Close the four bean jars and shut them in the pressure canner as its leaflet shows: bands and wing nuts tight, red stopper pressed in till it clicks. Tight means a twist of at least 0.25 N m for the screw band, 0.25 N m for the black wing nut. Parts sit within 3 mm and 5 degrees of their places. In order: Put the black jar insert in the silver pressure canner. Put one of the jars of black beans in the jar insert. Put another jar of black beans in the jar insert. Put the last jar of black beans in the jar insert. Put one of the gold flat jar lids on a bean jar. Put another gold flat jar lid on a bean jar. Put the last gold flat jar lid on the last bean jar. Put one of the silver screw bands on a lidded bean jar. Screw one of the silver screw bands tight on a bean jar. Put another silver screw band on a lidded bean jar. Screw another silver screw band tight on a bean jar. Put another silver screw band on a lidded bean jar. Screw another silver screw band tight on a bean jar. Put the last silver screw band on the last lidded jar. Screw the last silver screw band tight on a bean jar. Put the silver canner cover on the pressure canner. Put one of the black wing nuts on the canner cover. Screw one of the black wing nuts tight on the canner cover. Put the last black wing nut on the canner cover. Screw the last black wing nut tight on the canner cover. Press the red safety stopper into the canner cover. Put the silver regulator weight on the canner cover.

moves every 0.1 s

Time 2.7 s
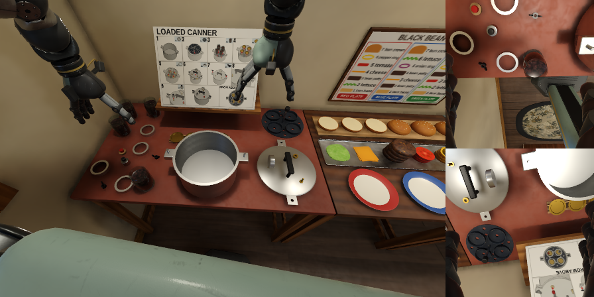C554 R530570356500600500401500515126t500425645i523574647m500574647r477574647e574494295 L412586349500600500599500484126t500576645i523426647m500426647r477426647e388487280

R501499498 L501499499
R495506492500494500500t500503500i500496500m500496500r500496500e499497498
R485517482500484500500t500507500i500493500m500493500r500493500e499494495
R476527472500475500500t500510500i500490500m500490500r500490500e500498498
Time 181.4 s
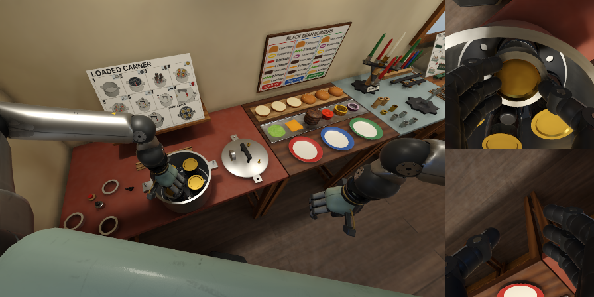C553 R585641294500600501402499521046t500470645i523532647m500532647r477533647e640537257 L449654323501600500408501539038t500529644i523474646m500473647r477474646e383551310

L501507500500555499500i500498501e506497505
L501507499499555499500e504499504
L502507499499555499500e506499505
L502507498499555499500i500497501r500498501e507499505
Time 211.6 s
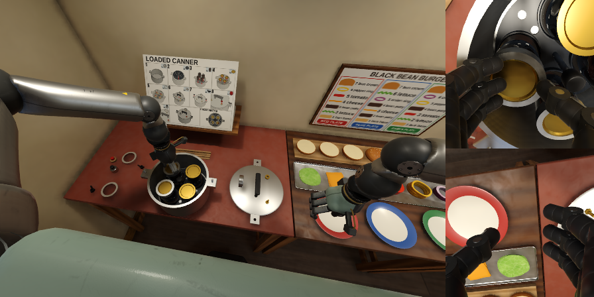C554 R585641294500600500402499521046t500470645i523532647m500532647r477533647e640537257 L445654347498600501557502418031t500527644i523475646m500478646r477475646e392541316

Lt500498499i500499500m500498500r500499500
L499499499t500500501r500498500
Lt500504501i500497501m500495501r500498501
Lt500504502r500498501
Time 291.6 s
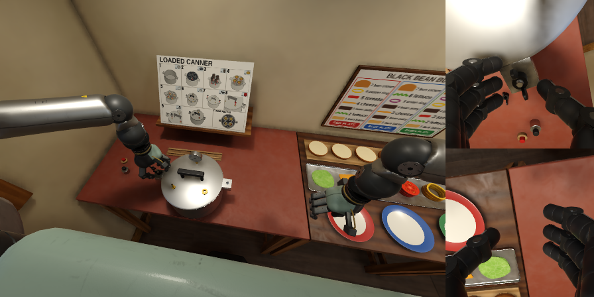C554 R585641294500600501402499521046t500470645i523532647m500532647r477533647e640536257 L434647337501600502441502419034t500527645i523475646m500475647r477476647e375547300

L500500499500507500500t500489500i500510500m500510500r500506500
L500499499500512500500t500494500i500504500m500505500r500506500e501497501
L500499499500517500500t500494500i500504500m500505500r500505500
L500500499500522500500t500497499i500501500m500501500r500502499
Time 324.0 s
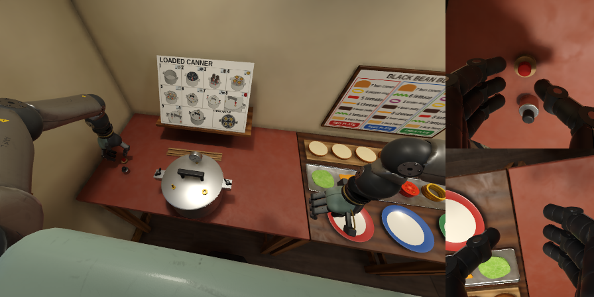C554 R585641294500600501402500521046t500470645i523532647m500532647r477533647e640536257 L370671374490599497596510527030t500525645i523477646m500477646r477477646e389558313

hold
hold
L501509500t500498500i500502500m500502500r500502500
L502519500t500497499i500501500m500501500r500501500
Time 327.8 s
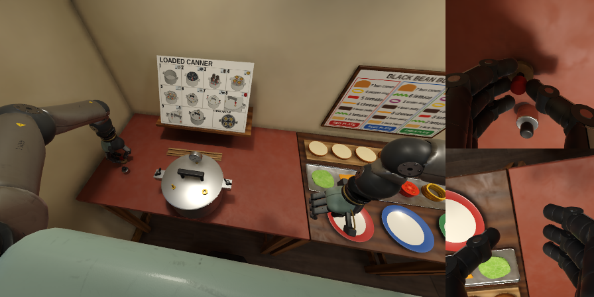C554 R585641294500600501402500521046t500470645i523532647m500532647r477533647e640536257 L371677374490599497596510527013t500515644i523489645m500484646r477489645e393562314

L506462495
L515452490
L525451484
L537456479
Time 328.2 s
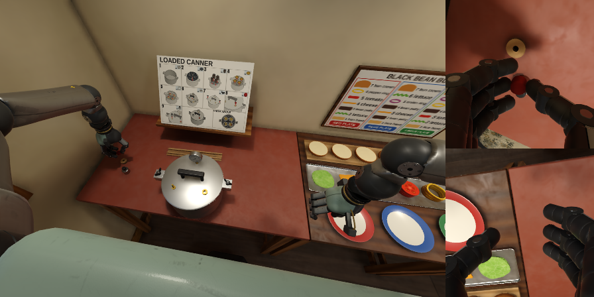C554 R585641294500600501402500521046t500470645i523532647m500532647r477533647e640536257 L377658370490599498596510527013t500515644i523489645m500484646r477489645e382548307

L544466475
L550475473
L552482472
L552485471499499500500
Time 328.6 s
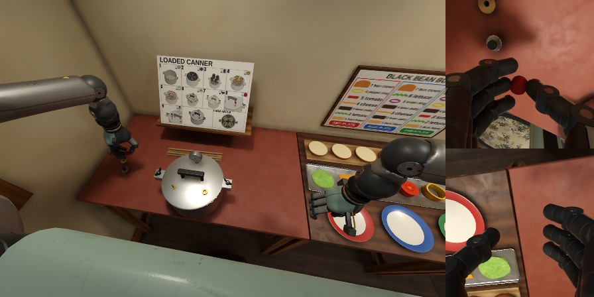C554 R585641294500600501402500521046t500470645i523532647m500532647r477533647e640536257 L398646359490599498596511527013t500515644i523489645m500484646r477489645e376543301

L552486471e506493506
L553486471e508492509
L552486470e510494511
L553486470e516488516
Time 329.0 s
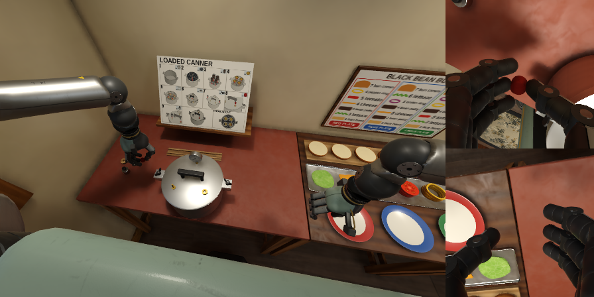C554 R585641294500600501402500521046t500470645i523532647m500532647r477533647e640537257 L421640347490599498596511528013t500515644i523489645m500484646r477489645e379540304

L552486471e522484520
L552486472t500496499m500508497e529479523
L552486471e533481524
L552485471e538478524
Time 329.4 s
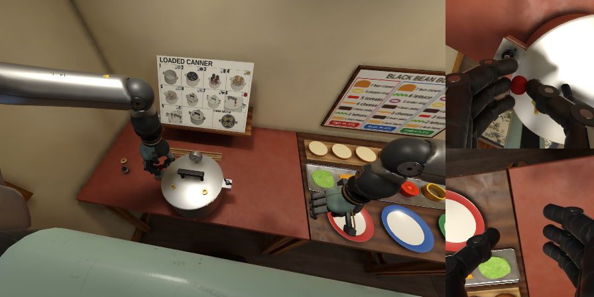C554 R585641294500600501402500521046t500470645i523532647m500532647r477533647e640537257 L444634334489599498596511527013t500515644i523489645m500484646r477489645e390532313

L551486471e543480523
L551486471e544483521
L552488471e550482519
L550496472e556486518
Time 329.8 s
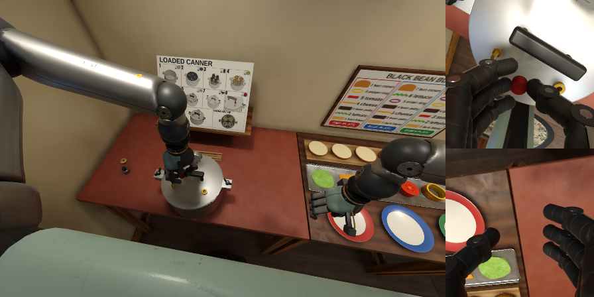C554 R585641294500600501402500521046t500470645i523532647m500532647r477533647e640537257 L464629324490599497596511527013t500515644i523489645m500484646r477489645e410523323

L546506474e553499517
L532518482e540512513
L514525491
L502518497
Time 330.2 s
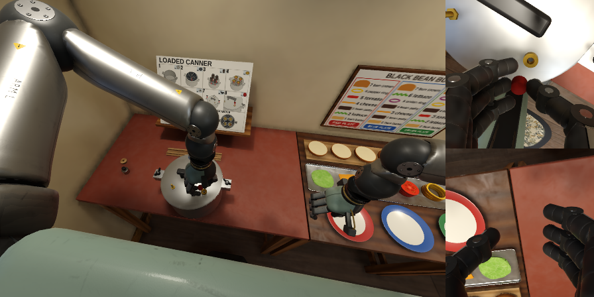C554 R585641294499600501402499521046t500470645i523532647m500532647r477533647e639536257 L481635314489599497595511527013t500515644i523489645m500484646r477489645e427525329

L498506499
L498500499
hold
L500500500
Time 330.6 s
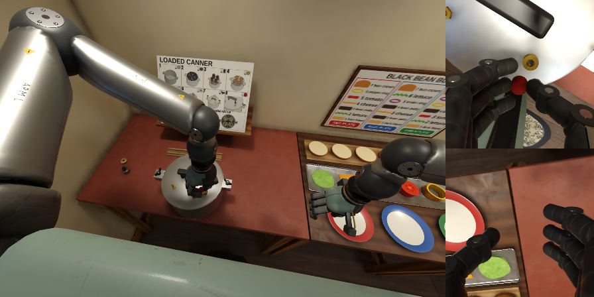C554 R585641294500600501402499521046t500470645i523532647m500532647r477533647e640536257 L482637314490599497596511528013t500515644i523489645m500484646r477489645e428527329

L502504504
L504509508
L503512507
L501513504
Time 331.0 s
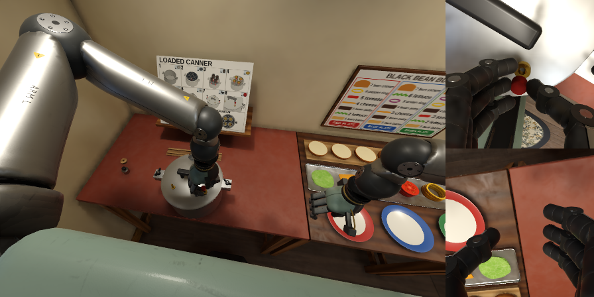C554 R585641294499600501402499521046t500470645i523532647m500532647r477533647e640536257 L483640317490599497596511528013t500515644i523489645m500484646r477489645e429529330

L499508501501500500500
hold
hold
hold
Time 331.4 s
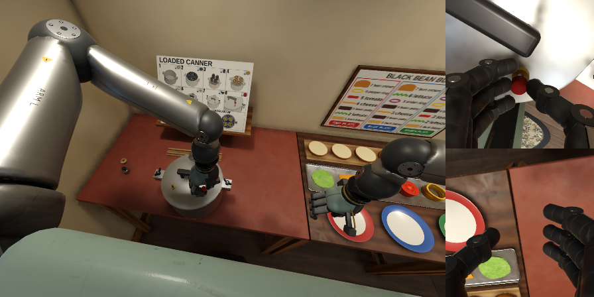C554 R585641294500600501402499521046t500470645i523532647m500532647r477533647e640536257 L483643317490599497596511528013t500515644i523489645m500484646r477489645e430531330

hold
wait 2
L498500499
hold
hold
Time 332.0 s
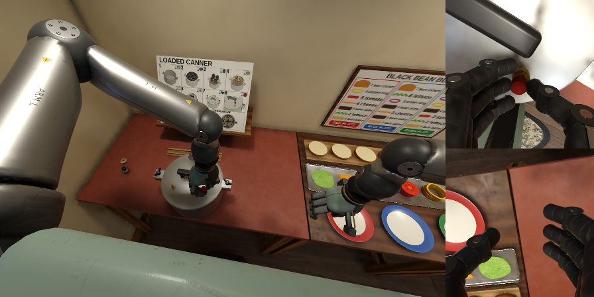C554 R585641294500600501402499521046t500470645i523532647m500532647r477533647e640536257 L483643317490599497596511528013t500515644i523489645m500484646r477489645e430531330

hold
L499500499
L499502499
L500503499
L499503499
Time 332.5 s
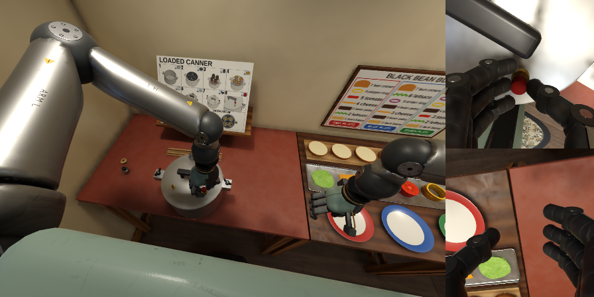C554 R585641294500600501402499521046t500470645i523532647m500532647r477533647e640536257 L483644317490599497596511528013t500515644i523489645m500484646r477489645e430532330

L499502499
L499502500
L499502500
L499503499
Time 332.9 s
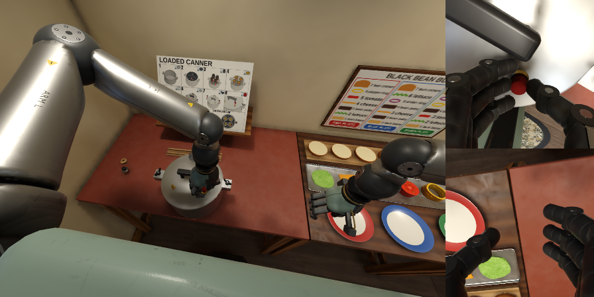C554 R585641294500600501402499521046t500470645i523532647m500532647r477533647e640536257 L483645317490599497596511528013t500515644i523489645m500484646r477489645e431533330

L499504499
L498505499
L498504499
L499499499
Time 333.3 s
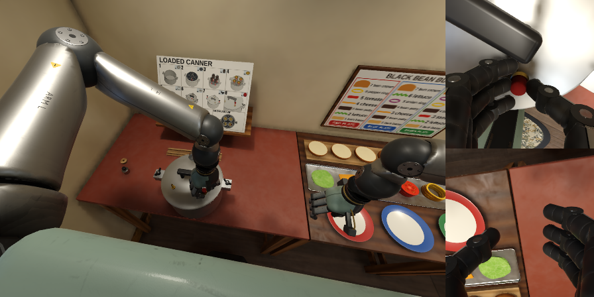C554 R585641294499600501402499521046t500470645i523532647m500532647r477533647e640536257 L483647317490599497596511528013t500515644i523489645m500484646r477489645e431534331

hold
L499499500
Lt500496499m500508497
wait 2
L499500500t500497499m500506498
Lt500499499m500502499
Lt500501500m500499500
Li500499500r500499500
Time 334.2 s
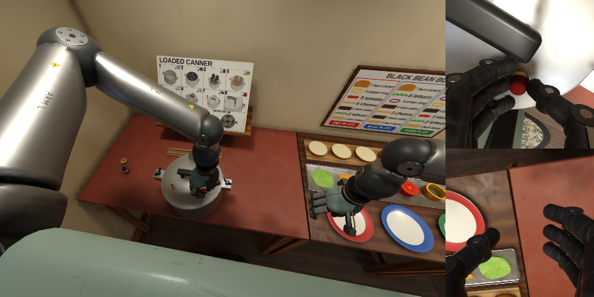C554 R585641294500600501402499521046t500470645i523532647m500532647r477533647e640536257 L483647317490599497595511528015t500516644i523489645m500483646r477489645e431534331

L498500500t500501500i500498500m500499500r500498500
Lt500502500
Lt500504500i500496500m500497500r500496500
hold
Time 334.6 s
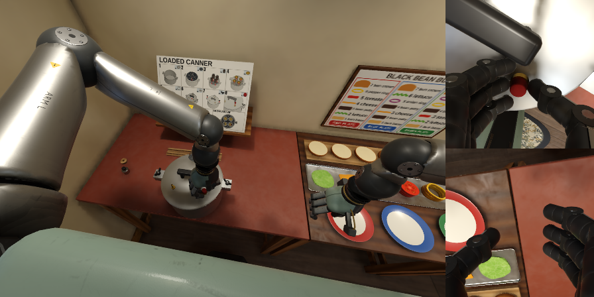C554 R585641294500600501402499521046t500470645i523532647m500532647r477533647e640536257 L483647317490599497596511528019t500518644i523486645m500481646r477486645e431534331

Lt500503500i500495501m500498500r500495501
Lt500502500i500495501r500495501
L499489499t500504500i500494501m500498500r500494501
L498471500t500507501i500492501m500494500r500492501
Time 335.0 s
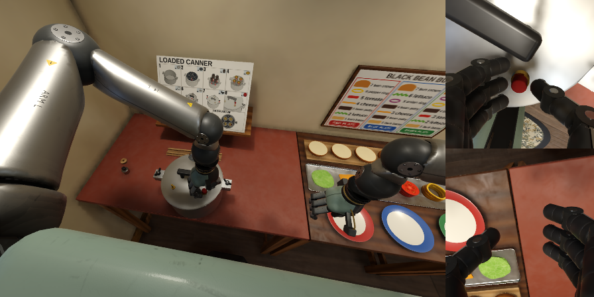C554 R585641294499600501402499521046t500470645i523532647m500532647r477533647e640536257 L483643317490599497595511528025t500521644i523481646m500479646r477481646e430533330

L491458503t500510501i500489501m500491500r500489501
L478453507500499500500t500509500m500492500
L463463512t500507500
L449483518500499499500i500497500r500497500e446488478
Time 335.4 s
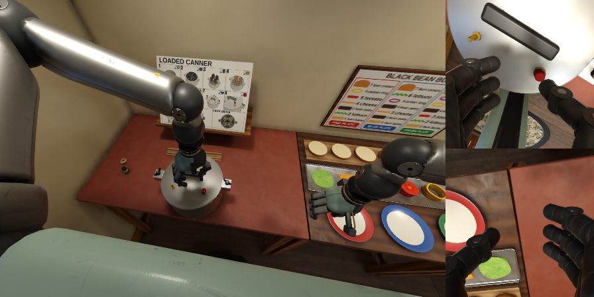C554 R585641294499600501402499521046t500470645i523532647m500532647r477533647e639536257 L471626322490600498595510529042t500530645i523471647m500471647r477471647e416521325

L442502521
L442513521500499499500
L443518521500498499500
L445519520
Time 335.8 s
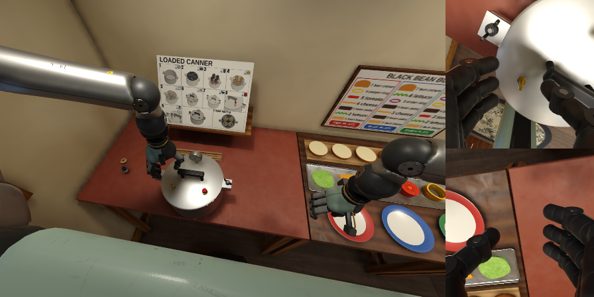C554 R585641294500600501402499521046t500470645i523532647m500532647r477533647e640536257 L446632332492600497595508531044t500532645i523470647m500470647r477470647e393525314

L445520520500499500500e467514478
L445520520501499500500e469519477
L445519521501499500500e471524477
L444519520501499500500e474526477
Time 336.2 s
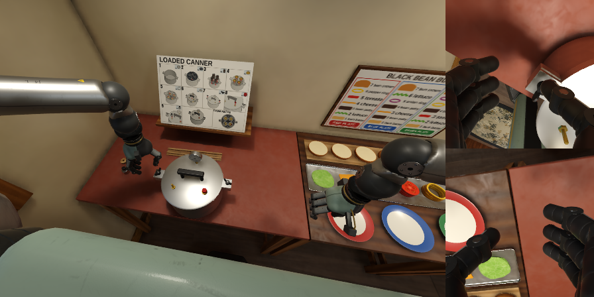C554 R585641294500600501402499521046t500470645i523532647m500532647r477533647e640536257 L422641341493600497594507532044t500532645i523470647m500470647r477470647e379533303

L445519521501499499500e481521481
L444519521e486518485
L445519521501499500500
L446519520501498500500
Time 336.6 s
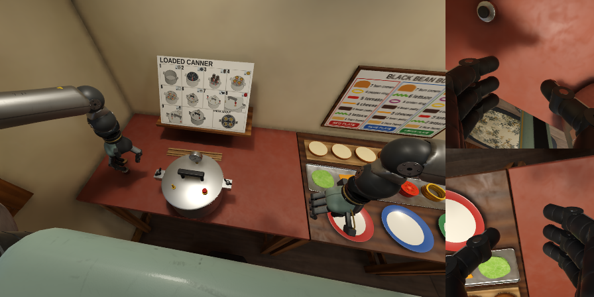C554 R585641294500600501402500521046t500470645i523532647m500532647r477533647e640537257 L397651351494600497594506534044t500532645i523470647m500470647r477470647e372542296

Re499500502 L449523519e500515501
L454531517501499500500
L465536513
L481535508
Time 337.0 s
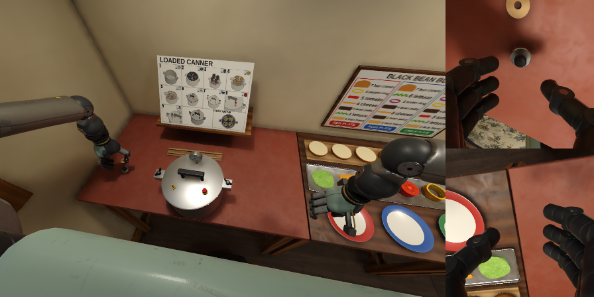C554 R585641294500600501402500521046t500470645i523532647m500532647r477533647e640536257 L379665358495600497593506535044t500532645i523470647m500470647r477470647e374549298

L493526503501500500500
L500510500
L502501498
hold
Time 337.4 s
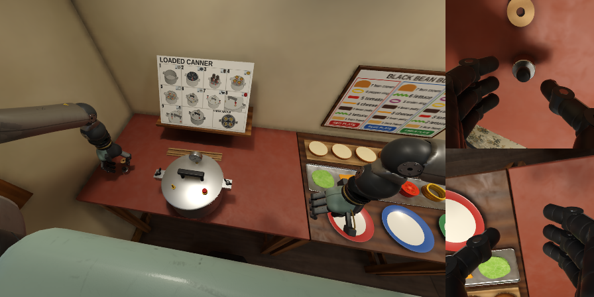C554 R585641294500600501402500521046t500470645i523532647m500532647r477533647e640536257 L378670358495600498593505535044t500532645i523470647m500470647r477470647e376552300

hold
hold
hold
L502498500
